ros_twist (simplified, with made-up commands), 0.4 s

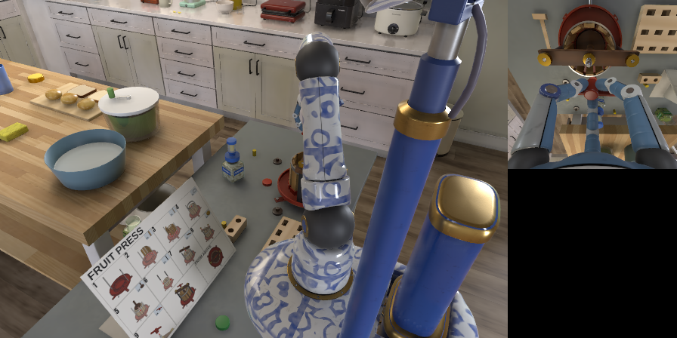R 277 -451 1073, 1 0 -100, 47 88 1, 16, tips 0 -16 146, 12 7 146, -16 10 147. Base. Camera -65 553 1703, 38 -70 -61, -88 -48 -1

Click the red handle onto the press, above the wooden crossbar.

twist: {linear: {x: -0.017, y: -0.015, z: -0.033}, angular: {x: 0.00, y: 0.00, z: -0.03}}
gripper: {position: 0.002}
thumb: {thumb_x: 0.003, thumb_y: -0.009, thumb_z: 0.006}
index: {index_x: 0.011, index_y: 0.007, index_z: 0.008}
middle: {middle_x: -0.010, middle_y: 0.007, middle_z: 0.007}
cmd_vel: {linear: {x: 0.000, y: 0.000}, angular: {z: 0.000}}
